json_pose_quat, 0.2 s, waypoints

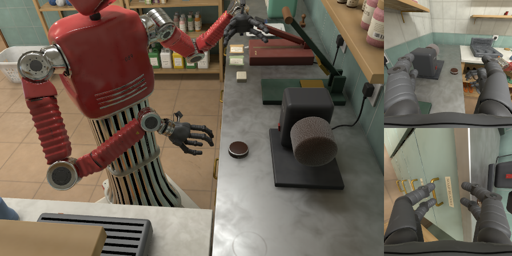R 414 146 175, 41 67 -63, 54 38 75, 50, tips 18 -32 147, 18 34 147, -18 34 147, -18 -34 147. L 331 430 475, 79 -61 -7, -61 -79 0, 126, tips 18 74 147, 18 -74 147, -18 -74 147, -18 74 147. Camera 1081 -366 963, -63 44 -64, 62 78 -7
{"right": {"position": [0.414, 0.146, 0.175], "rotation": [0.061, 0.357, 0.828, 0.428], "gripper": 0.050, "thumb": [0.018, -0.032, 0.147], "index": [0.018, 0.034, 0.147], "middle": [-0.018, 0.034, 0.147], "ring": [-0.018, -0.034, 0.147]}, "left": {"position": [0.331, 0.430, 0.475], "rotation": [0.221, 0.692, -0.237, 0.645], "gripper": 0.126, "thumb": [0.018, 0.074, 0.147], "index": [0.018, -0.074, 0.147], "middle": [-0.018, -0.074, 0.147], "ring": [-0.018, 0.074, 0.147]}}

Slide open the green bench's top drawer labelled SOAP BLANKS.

{"right": {"position": [0.417, 0.130, 0.126], "rotation": [0.130, 0.343, 0.817, 0.444], "gripper": 0.042, "thumb": [0.018, -0.027, 0.147], "index": [0.018, 0.029, 0.147], "middle": [-0.018, 0.029, 0.147], "ring": [-0.018, -0.029, 0.147]}, "left": {"position": [0.331, 0.430, 0.474]}}
